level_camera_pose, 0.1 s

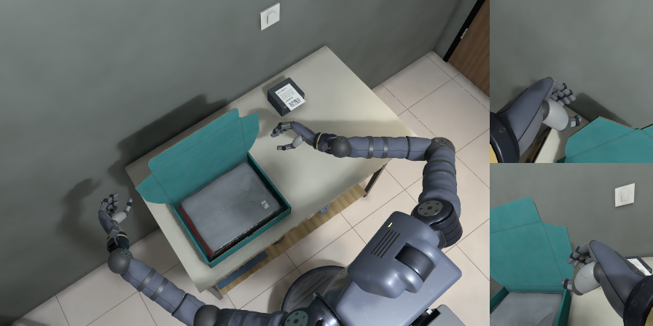R 35 1269 660, -84 52 -14, -35 -33 88, 33, tips 15 23 124, 21 71 126, 4 71 126, -13 72 122, -27 73 109. L -477 1210 431, 28 37 88, 95 0 -31, 34, tips 15 -23 125, 21 -71 125, 4 -72 125, -12 -72 122, -28 -74 109. Base. Camera 2336, -6 91 41, 100 6 0
R509817415416552486465467588033t500500500i500500500m500500500r500500500l500500500 L381802358528537588595500469034t500500500i500500500m500500500r500500500l500500500 B500500500

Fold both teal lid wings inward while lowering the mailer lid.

R507812426411546494483479596033l500499500 Lr500499500l500499500
